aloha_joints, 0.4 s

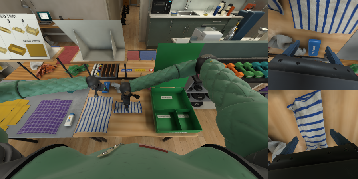R joints 77 23 -110 119 68 -75 12, 509 59 82, -2 0 -100, -100 0 2, 110. L joints 67 64 -96 123 47 -65 62, 637 297 97, 33 -2 -95, 14 99 2, 90. Torso joints 833. Base. Head 0 52. Camera 139 4 764, 61 0 -79, 0 -100 0
[1.171, 1.111, -1.680, 2.155, 0.827, -1.136, 1.088, 0.82, 1.351, 0.397, -1.917, 2.083, 1.179, -1.303, 0.204, 1.00, 0.833, 0.000, 0.000, 0.000, 0.002, 0.906]

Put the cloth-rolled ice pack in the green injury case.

[1.140, 1.109, -1.654, 2.146, 0.754, -1.145, 1.236, 0.82, 1.345, 0.387, -1.921, 2.084, 1.159, -1.307, 0.223, 1.00, 0.833, 0.000, 0.000, 0.000, 0.000, 0.905]
